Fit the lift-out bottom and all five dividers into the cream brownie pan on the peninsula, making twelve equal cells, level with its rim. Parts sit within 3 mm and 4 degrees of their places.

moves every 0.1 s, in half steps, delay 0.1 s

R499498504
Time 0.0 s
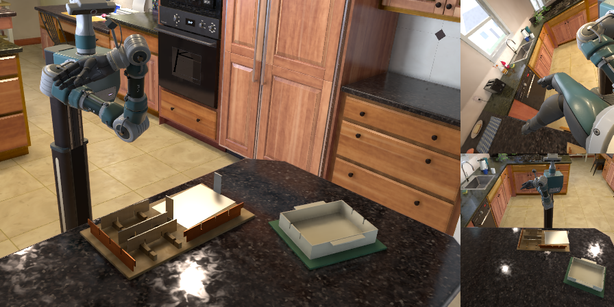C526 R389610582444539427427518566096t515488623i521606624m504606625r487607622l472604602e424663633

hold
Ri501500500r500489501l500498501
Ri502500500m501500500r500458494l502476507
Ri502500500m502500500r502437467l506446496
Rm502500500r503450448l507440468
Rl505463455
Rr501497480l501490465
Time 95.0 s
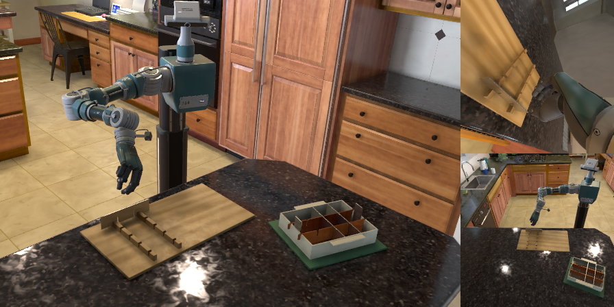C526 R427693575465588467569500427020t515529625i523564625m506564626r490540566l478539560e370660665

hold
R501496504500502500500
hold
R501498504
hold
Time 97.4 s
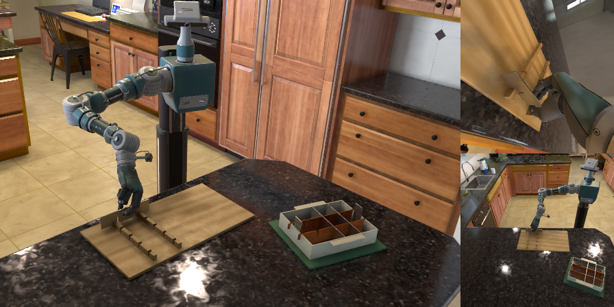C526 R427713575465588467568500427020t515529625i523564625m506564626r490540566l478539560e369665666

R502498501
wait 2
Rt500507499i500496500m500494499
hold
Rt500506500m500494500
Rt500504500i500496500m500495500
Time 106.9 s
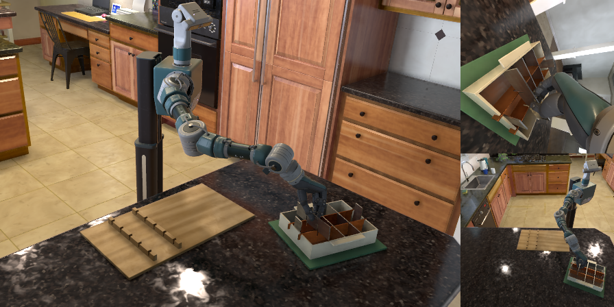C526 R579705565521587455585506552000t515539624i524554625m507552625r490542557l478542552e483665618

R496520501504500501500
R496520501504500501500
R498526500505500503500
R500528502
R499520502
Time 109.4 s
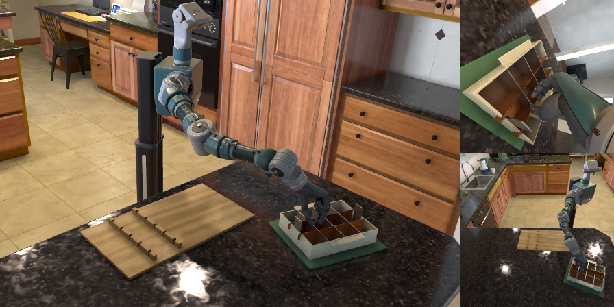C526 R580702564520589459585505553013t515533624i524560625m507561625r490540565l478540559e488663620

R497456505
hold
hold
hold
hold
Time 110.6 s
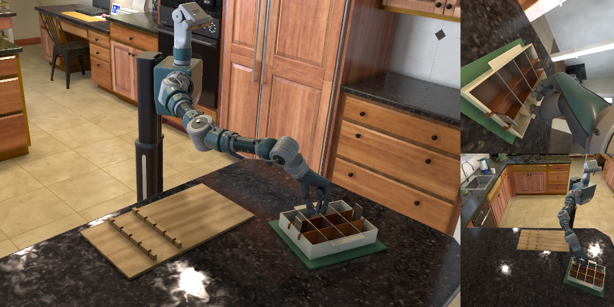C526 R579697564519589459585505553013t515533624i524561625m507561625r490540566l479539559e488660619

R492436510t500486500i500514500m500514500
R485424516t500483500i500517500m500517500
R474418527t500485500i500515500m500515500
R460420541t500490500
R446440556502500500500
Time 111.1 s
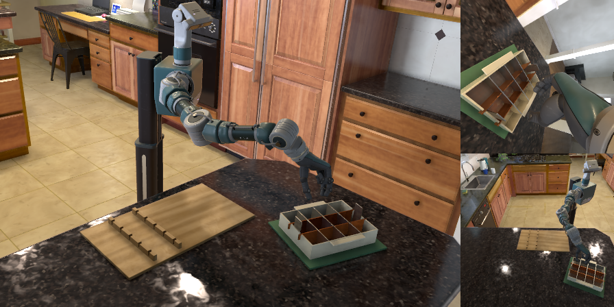C526 R576680568520589459585506553055t515512624i524582625m506582625r490540566l479539559e481654616

R436464567
R436484567
R443496561
R457500550
R468500537
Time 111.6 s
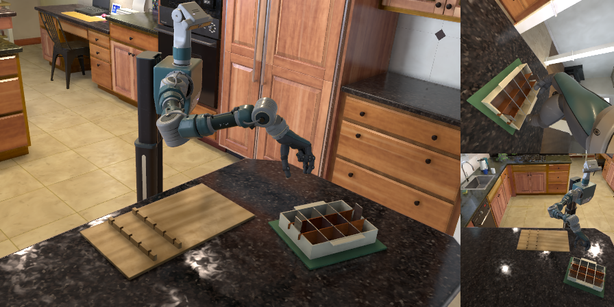C526 R561673583520589459585505553060t515509624i524584625m506584625r490540566l479539559e459655612

R482500521
hold
R499498504
hold
hold
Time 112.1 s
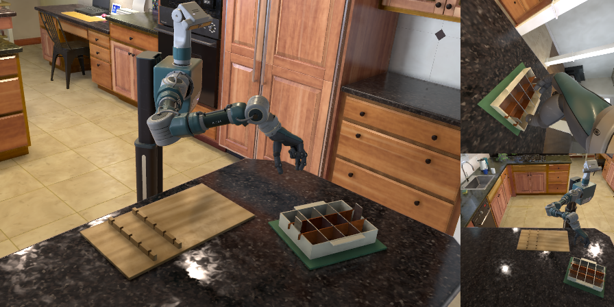C526 R558673586519589460585505553060t515509624i524584625m506584625r490540566l479539559e457655612

hold
hold
hold
hold
hold
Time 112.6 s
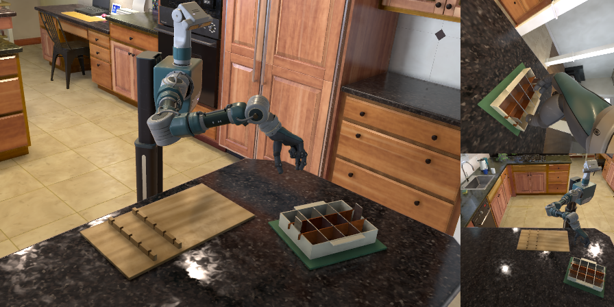C526 R558673586519589460585505553060t515509624i524584625m506584625r490540566l479539559e457655612

hold
hold
hold
hold
hold
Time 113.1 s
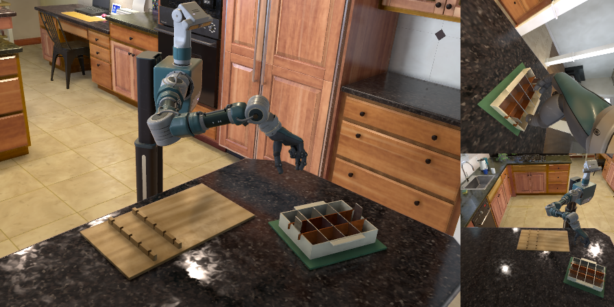C526 R558673586519589460585505553060t515509624i524584625m506584625r490540566l479539559e457655612

done
